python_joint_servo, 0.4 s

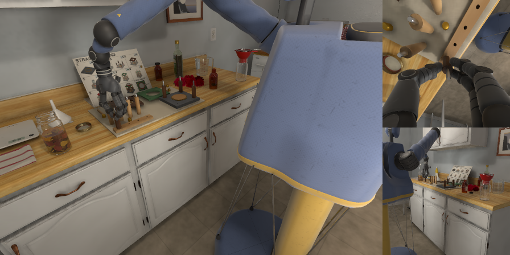R joints 127 -12 -124 85 -50 41 -1, 712 283 1009, -3 0 -100, -98 -20 3, 14, tips 0 -19 177, 15 16 178, -15 18 178. Torso joints 621. Base. Camera -36 776 1426, 48 -71 -52, -84 -54 -2
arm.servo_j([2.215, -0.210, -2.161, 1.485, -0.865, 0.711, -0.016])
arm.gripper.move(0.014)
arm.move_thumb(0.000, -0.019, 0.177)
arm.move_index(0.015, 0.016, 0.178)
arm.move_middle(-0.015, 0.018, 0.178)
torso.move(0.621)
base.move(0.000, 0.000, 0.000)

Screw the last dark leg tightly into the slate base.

arm.servo_j([2.248, -0.203, -2.157, 1.487, -0.867, 0.744, -0.063])
arm.gripper.move(0.001)
arm.move_thumb(0.000, 0.000, 0.168)
arm.move_index(0.015, 0.004, 0.173)
arm.move_middle(-0.015, 0.003, 0.172)
